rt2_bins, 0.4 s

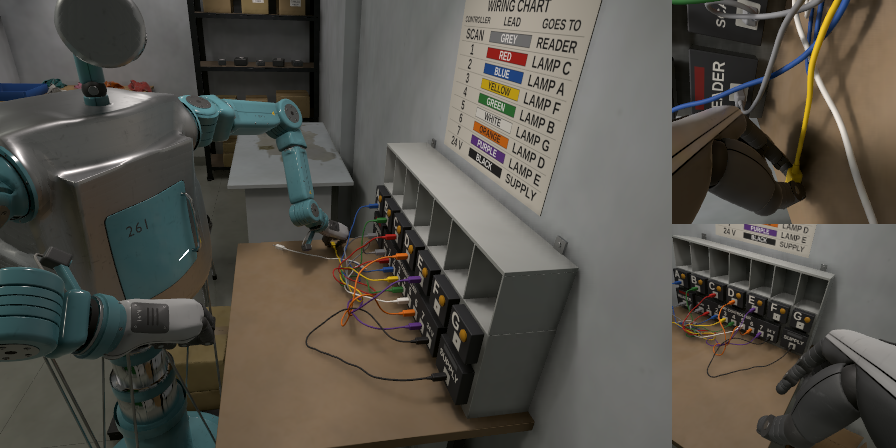R 359 -202 288, -23 46 -86, 83 56 8, 16, tips 16 25 125, 15 69 126, 7 44 74. L 282 563 14, -30 50 -81, -85 -52 0, 1, tips 15 -35 125, 16 -59 126, 6 -43 73. Base. Camera 691 -535 692, -31 83 -46, 93 36 3

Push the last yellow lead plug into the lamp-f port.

0 128 128 128 128 128 128 212 128 128 128 128 128 128 128 128 128 129 128 129 129 127 128 255 128 124 127 128 131 127 128 128 126 128 128 128
